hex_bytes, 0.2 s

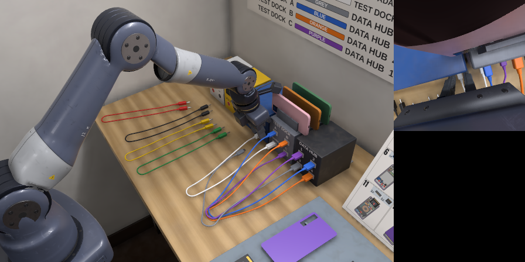R 111 727 808, 25 96 15, 50 0 -86, 21. Camera 771, -6 66 75, 100 9 0

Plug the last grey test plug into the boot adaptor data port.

8537FD667800800801CF6
